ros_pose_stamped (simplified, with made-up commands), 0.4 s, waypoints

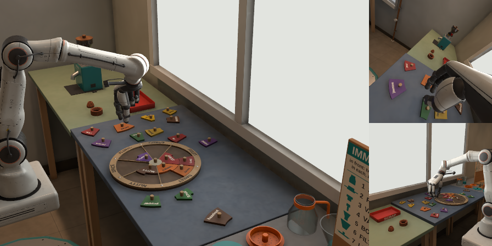R 530 40 885, 0 0 -100, 12 99 0, 16, tips 22 48 176, 34 86 178, 8 86 178, -14 57 93, -30 55 85. Base. Camera -122 -1614 1696, 44 78 -43, 87 -50 -1
pose: {position: {x: 0.5299, y: 0.0402, z: 0.8850}, orientation: {x: 0.061, y: 0.998, z: 0.000, w: 0.001}}
gripper: {position: 0.0162}
thumb: {thumb_x: 0.0215, thumb_y: 0.0481, thumb_z: 0.1762}
index: {index_x: 0.0339, index_y: 0.0856, index_z: 0.1780}
middle: {middle_x: 0.0084, middle_y: 0.0856, middle_z: 0.1781}
ring: {ring_x: -0.0139, ring_y: 0.0569, ring_z: 0.0934}
little: {little_x: -0.0302, little_y: 0.0554, little_z: 0.0847}
base: {forward: 0.0000, left: 0.0000, turn_left: 0.000}

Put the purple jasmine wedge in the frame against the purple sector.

pose: {position: {x: 0.4359, y: 0.0528, z: 0.8422}, orientation: {x: 0.085, y: 0.996, z: 0.001, w: 0.001}}
gripper: {position: 0.0166}
thumb: {thumb_x: 0.0208, thumb_y: 0.0483, thumb_z: 0.1762}
index: {index_x: 0.0339, index_y: 0.0863, index_z: 0.1779}
ring: {ring_x: -0.0139, ring_y: 0.0573, ring_z: 0.0927}
little: {little_x: -0.0304, little_y: 0.0556, little_z: 0.0845}
base: {forward: 0.0000, left: 0.0003, turn_left: 0.000}
